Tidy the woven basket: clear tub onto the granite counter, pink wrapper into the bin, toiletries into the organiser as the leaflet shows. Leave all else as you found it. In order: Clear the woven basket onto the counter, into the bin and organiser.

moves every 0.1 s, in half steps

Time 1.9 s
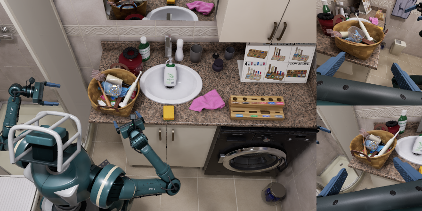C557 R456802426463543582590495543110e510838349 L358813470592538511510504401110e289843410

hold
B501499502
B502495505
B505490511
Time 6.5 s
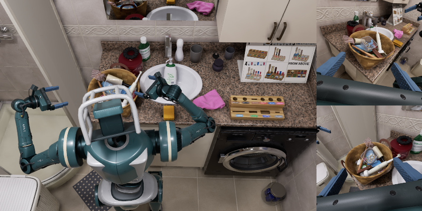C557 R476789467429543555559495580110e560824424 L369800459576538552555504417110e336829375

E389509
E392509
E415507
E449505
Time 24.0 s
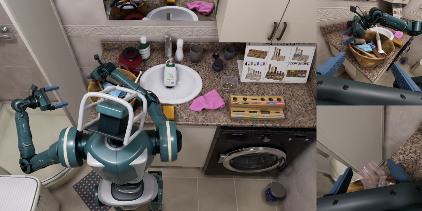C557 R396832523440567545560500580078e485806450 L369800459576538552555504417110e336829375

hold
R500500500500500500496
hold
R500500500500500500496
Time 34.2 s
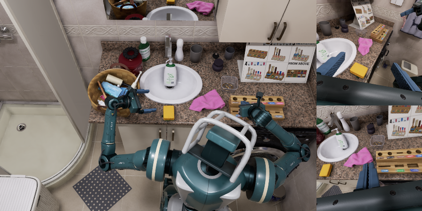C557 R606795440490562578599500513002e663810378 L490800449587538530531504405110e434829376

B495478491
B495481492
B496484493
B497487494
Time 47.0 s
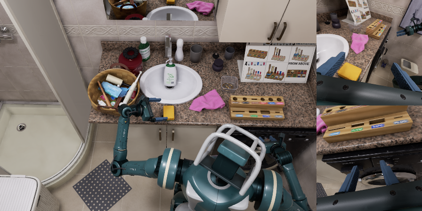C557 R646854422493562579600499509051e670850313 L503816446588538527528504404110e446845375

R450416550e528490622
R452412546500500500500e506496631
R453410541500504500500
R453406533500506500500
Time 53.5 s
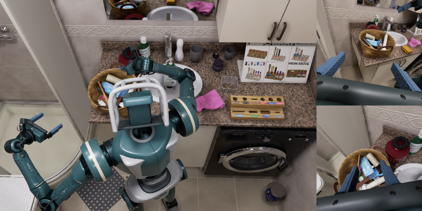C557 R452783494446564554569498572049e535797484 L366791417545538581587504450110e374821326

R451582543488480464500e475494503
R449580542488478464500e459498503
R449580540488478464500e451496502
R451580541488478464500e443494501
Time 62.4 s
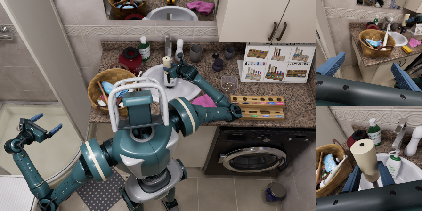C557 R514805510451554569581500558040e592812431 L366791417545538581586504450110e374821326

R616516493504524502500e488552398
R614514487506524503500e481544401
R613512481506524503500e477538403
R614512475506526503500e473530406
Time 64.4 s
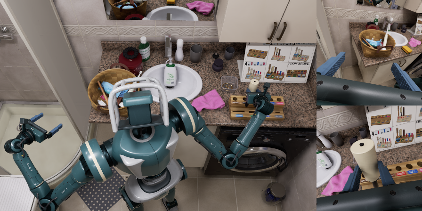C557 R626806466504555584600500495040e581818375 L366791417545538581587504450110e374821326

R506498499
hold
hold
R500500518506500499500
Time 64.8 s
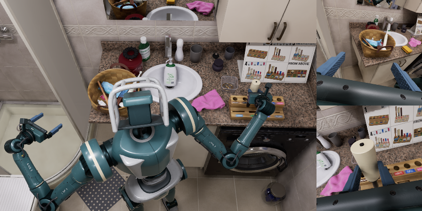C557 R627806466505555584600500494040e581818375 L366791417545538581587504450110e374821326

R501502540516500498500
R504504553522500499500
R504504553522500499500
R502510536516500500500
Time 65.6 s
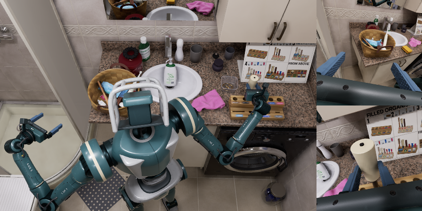C557 R627810478505540592600500495040e578826383 L366791417545538581587504450110e374821326

R500500500
R500504500
R502508498500500498500
R502510498
R500510500
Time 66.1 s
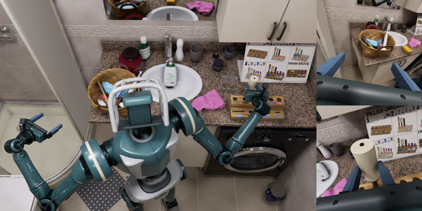C557 R627811478505540592600499495040e577827383 L366791417545538581587504450110e374821326

R500512500
R500512500
R500510500
R500510500
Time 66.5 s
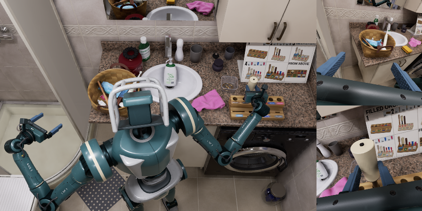C557 R627814478505540592600499495040e576828383 L366791417545538581587504450110e374821326

R500512500
R500512500
R500510500
R500510500
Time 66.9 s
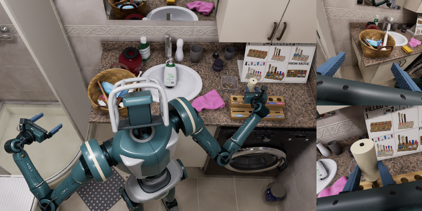C557 R627816478505540592600499495040e575829383 L366791417545538581587504450110e374821326

R500512500
R500512500
R502510500
R502510500
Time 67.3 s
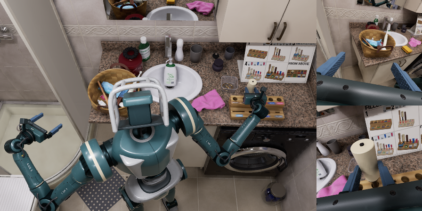C557 R627819478505540592600499495040e574830383 L366791417545538581587504450110e374821326

R500512498502500500500
R500512498
R500512500
R500510502
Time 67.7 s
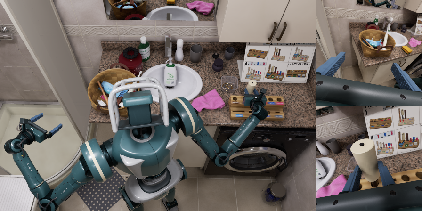C557 R627821478505539592600499495040e573831383 L366791417545538581587504450110e374821326

R500510500
R500510500
R500512500
R500512500
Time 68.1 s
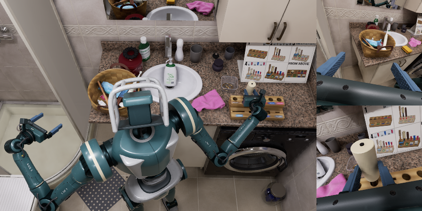C557 R627824478505539592600499495040e572831383 L366791417545538581587504450110e374821326

R502512500e495508507
R502510500
R500510500
R500512500
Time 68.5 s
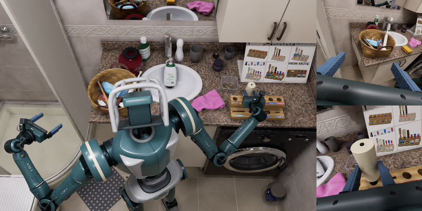C557 R627826478505539592600500495040e571833384 L366791417545538581587504450110e374821326

R500512500
R500510500
R500510500
R500500500500500500500
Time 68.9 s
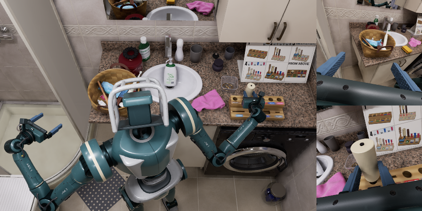C557 R627828478505538592600499495040e570833384 L366791417545538581587504450110e374821326

hold
hold
hold
hold
hold
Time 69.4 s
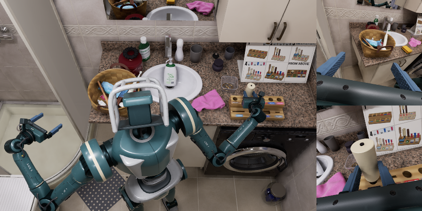C557 R627828478505539592600499495040e570833384 L366791417545538581587504450110e374821326

R502500500498500500516 L500500500500500500474
hold
hold
hold
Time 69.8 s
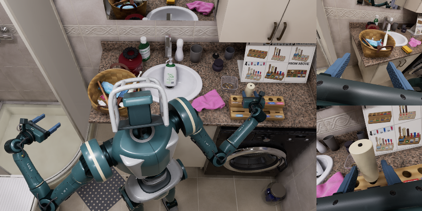C557 R627828478505540592600499495056e570833384 L366791417545538581587504450084e374821326

hold
hold
hold
hold
R498500498 L502500502
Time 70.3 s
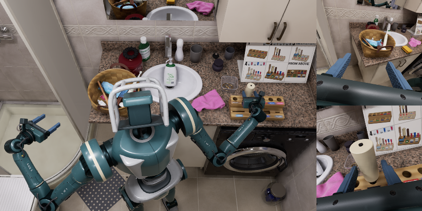C557 R627828478505540592600499495056e570833384 L366791417545538581587504450084e374821326

R497492471 L521512527496510514500
R493482441 L547526560492522531500
R475482439 L561532578491528539500
R451488458 L563534580491530541500
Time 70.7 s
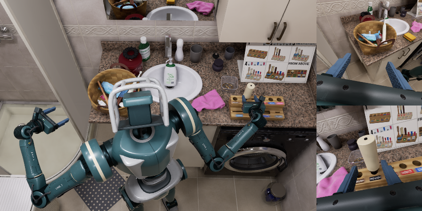C557 R624824467505540592600499495056e566832377 L376797430547553571575518436084e367814331

R425494483 L561534580491530541500e455458577
R407498501 L559534579491530543500e470480605
R401502519500496500500 L561534580491530543500e486494623
R404504531498492502500 L561532580491528541500e499496631
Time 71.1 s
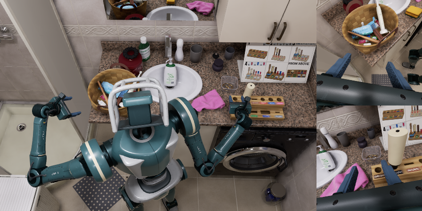C557 R604824468504540592600499496056e554835372 L388805447542572555551532420084e360809352

R410506548496486502500 L559532581491528541500
R415508558496482500500e497516526 L559532581491530541500
R418508567496480500500e506516537 L557530579491528541500
R418510567494480501500e513514540 L557532579491528543500
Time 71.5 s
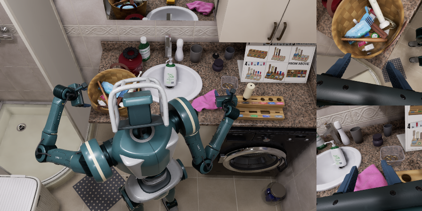C557 R585826481492543590600499509056e552839376 L400813464528586541522536409084e363806379

R416508567494482501500 L557532581491528543500
R416508565496482502500 L557530581489530543500
R417504559496482500500 L557528581489530541500
R415502555494480499500 L557528581491528541500
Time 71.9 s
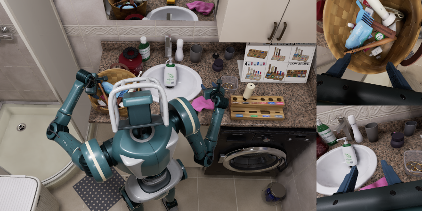C557 R567827495481546587598500522056e555842386 L411820482508595529491530405084e374798403

R408500548494480499500 L557530581493528543500e584462590
R407498541496480500500 L555528581491530543500e595460584
R403494535496478498500 L555528583491530541500e608458577
R402492531494476497500 L555526583491528539500e619460564
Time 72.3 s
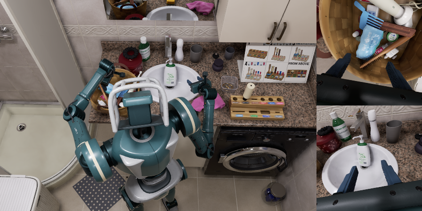C557 R546827503468550581593500537056e558844397 L422826500484596522463515408084e394789421

R398490524494476497500 L540518555495520528500
R397488520494478499500 L516506522499508512500
R392486514496478500500e494504568
R392486512496476498500e488504569 L500500500
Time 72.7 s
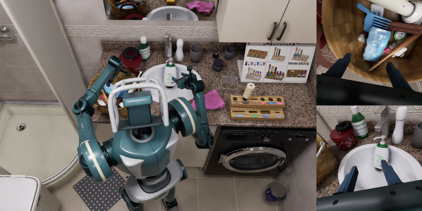C557 R523824507456553572585500552056e559845411 L425828505477595521457510410084e406786427

R394488508494476497500
R393486504494478497500
R396476494494478497500
R407462489496476498500
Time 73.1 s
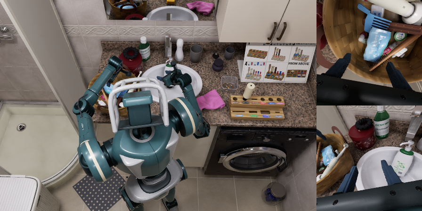C557 R500820507446557562575500566056e555844427 L426828505477595522457510410084e406786427

R441470489498484498500
R476488495498494500500
hold
hold
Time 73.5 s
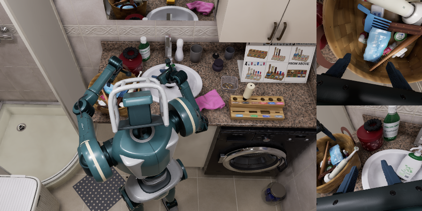C557 R495817506443558559572500569056e554842435 L426828505477595522457510410084e406786427

L499530490502502500491
L496560479504504500500
L495572477506504501500
L494568483
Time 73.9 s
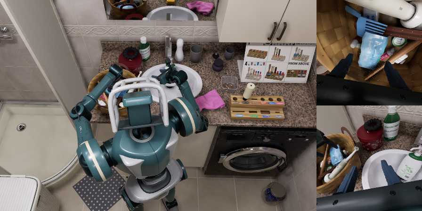C557 R494817506443558559572500569056e554842435 L425840501477594525455512412075e401793424

L495560495502502498500
L493548505
L493526505
hold
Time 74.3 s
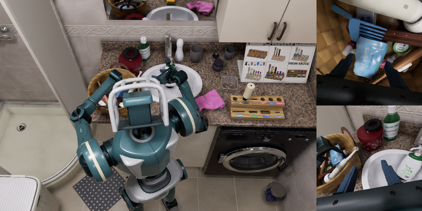C557 R495817506443558559572500569056e554842435 L424848501478594526454513412075e400797422

hold
L500500500
L500504502
L498510502
L498512502
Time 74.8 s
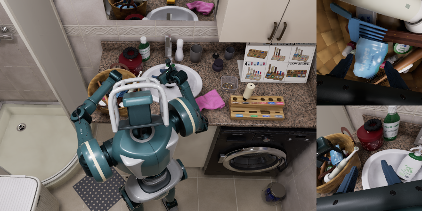C557 R495817506443558559572500569056e554842435 L423850501478594526454513412075e401798422

L498510502500498500500
L498510502
L498510504
L498510504
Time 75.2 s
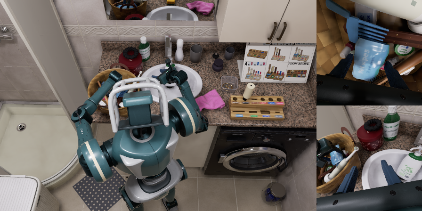C557 R495817506443558559572500569056e554842435 L423852502477594525455513412075e401798422

L500510504
L498510504
L498510502
L498510502
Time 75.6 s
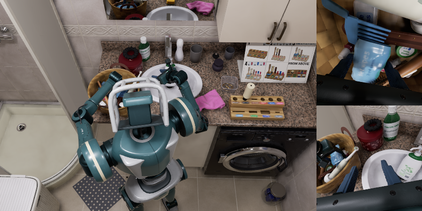C557 R495817506443558559572500569056e554842435 L422854502477594525455513412075e402799422

L498510504
L498510504
L498510502
L498506502
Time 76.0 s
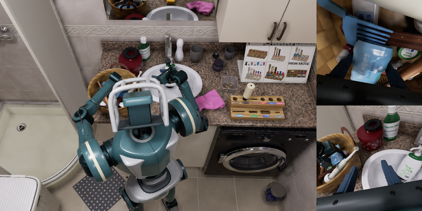C557 R495817506443558559572500569056e554842435 L422856503477594526455513412075e403800422

hold
L500500500
hold
hold
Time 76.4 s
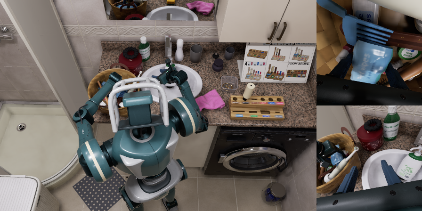C557 R495817506443558559572500569056e554842435 L422856503477594526455513412075e403800422

L500500500500500500497
hold
L500500500500500500497
L500500500500500500497
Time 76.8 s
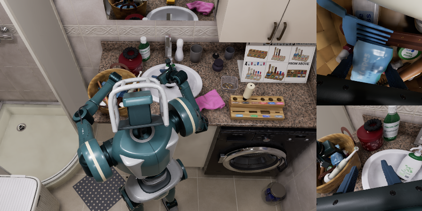C557 R495817506443558559572500569056e554842435 L422856503477594526455513412069e403800422

hold
L500500500500500500497
hold
L500500500500500500497
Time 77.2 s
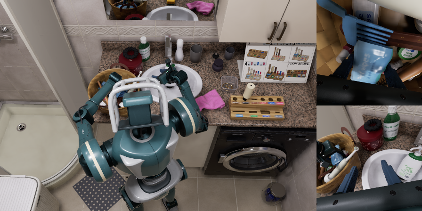C557 R495817506443558559572500569056e554842435 L422856503477594526455513412065e403800422

hold
L500500500500500500497
hold
L500500500500500500497
hold
L500500500500500500497
hold
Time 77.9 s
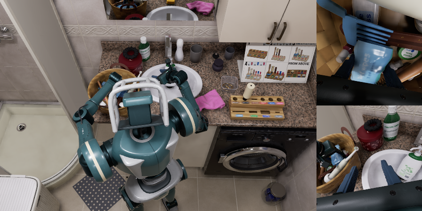C557 R495817506443558559572500569056e554842435 L422856503477594526455513412062e403800422

L500500500500500500497
hold
L498500500500500500497
hold
L500500500500500500497
hold
L504492498495500493497
L513478493490500483500
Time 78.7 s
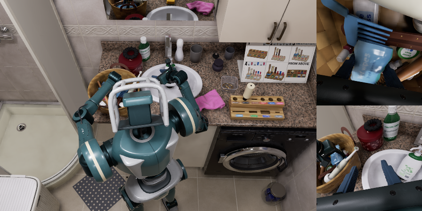C557 R495817506443558559572500569056e554842435 L422855503481595523456513411061e403799422

L519462490485500472497
L521454488482500468500
L522450486480498465500
L520446486482496464500
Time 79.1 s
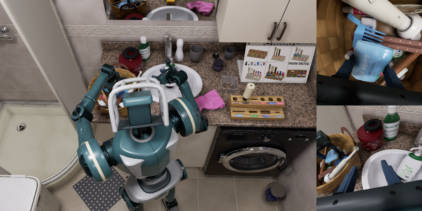C557 R495817506443558559572500569056e554842435 L427845500505599511460513409061e402795423

L512444485486488464500e492492499
Re494502499 L500444484490472465500
L492446483492462467500
L486444482494460469500
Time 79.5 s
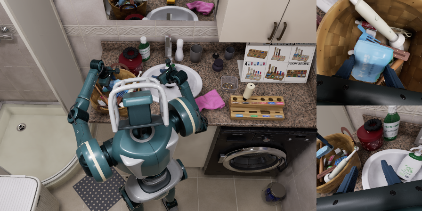C557 R495817506443558559572501569056e553843435 L427832497529595509483515403061e398795421

L486444482494458469500
L486444484492458469500
L487444486492460469500
L487444486494460469500
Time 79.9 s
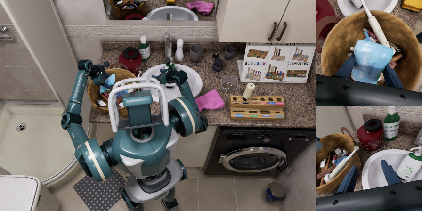C557 R495817506443558559572501569056e553843435 L424820494547587517517510402061e390797416

L484444482494458469500
L479446475494458469500
L472450466497466473500
L463456453500478480500
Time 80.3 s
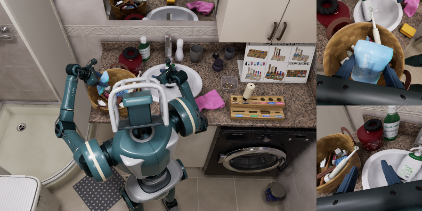C557 R495817506443558559572501569056e553843435 L419809487557577529544501410061e382802408

L457458439504486486500
L450462428505488489500e457524439
L447466421505490491500e458526431
L447472417503490490500e460524427
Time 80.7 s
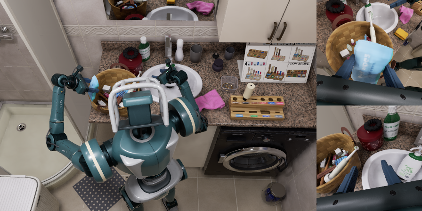C557 R495817506443558559572501569056e553843435 L409800471560571537552501415061e372807395

L452482414503490490500
L456492412505490493500
L458502409505490493500
L461510407503490492500
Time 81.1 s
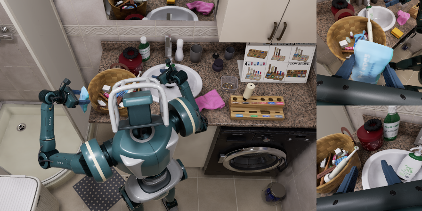C557 R495817506443558559572501569056e553843435 L400799451561566545559500420061e365812375

L461514405503490492500
L463516405505490493500e498520381
L472514426
L486506464500498498500
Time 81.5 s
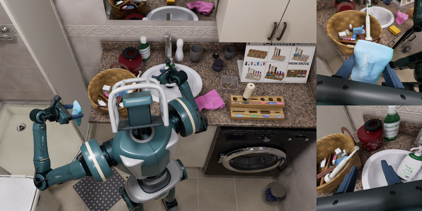C557 R495817506443558559572501569056e553843435 L394801434560562550564500423061e364816351

hold
L500502502
hold
hold
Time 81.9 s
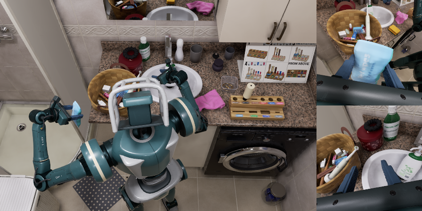C557 R495817506443558559572500569056e553843435 L393801434560562550564500423061e364816350

R456502499491492489531
R412502496480484478500e474460602
R396502496477482471500e475436624
R396502492477482471500e475422624
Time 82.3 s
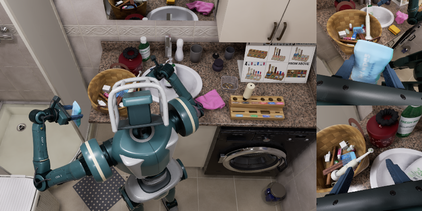C557 R477817505448573545564499577082e549835452 L393802434560562550564500423061e365816350

R400504492477484473500e460416614
R400502494475484473500e440414600
R398500494475482473500e426412586
R398500492477482473500e417412569
